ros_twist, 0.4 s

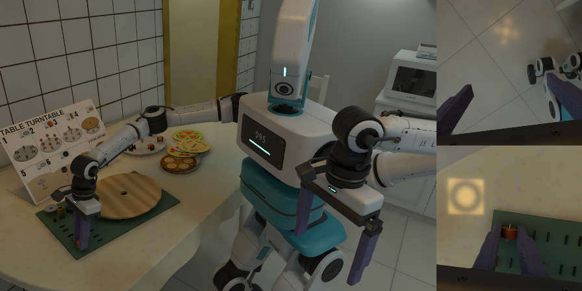R 649 -206 29, 19 6 -98, 29 -96 0, 27. L 270 385 342, 0 0 -100, 0 -100 0, 128. Base. Camera 711 696 820, -46 -76 -47, -87 50 5

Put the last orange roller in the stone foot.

right_twist: {linear: {x: -0.013, y: -0.023, z: 0.105}, angular: {x: 0.00, y: 0.00, z: 0.00}}
right_gripper: {position: 0.018}
left_twist: {linear: {x: 0.000, y: 0.000, z: 0.000}, angular: {x: 0.00, y: 0.00, z: 0.00}}
left_gripper: {position: 0.128}
cmd_vel: {linear: {x: 0.000, y: 0.000}, angular: {z: 0.000}}
